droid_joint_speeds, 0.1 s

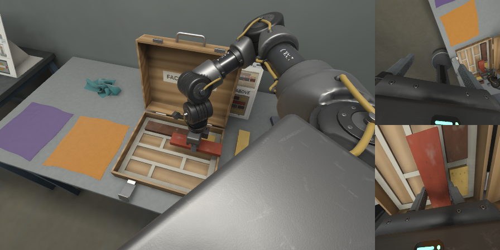R joints 81 44 -113 126 -70 -21 133, 370 -285 78, 0 -1 -100, 59 -80 0, 50. L joints 139 16 -132 78 -78 50 139, 566 246 501, 0 0 -100, 0 -100 0, 110. Torso joints 856. Base. Head -37 54. Camera 109 -44 701, 46 -35 -81, -61 -80 0

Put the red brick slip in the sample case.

[-0.20, -0.18, 0.02, -0.40, 0.14, -0.05, -0.22, 0.64, 0.00, 0.00, 0.00, 0.00, 0.00, 0.00, 0.00, 0.00, -0.001, 0.000, 0.000, 0.00, 0.00, 0.00]
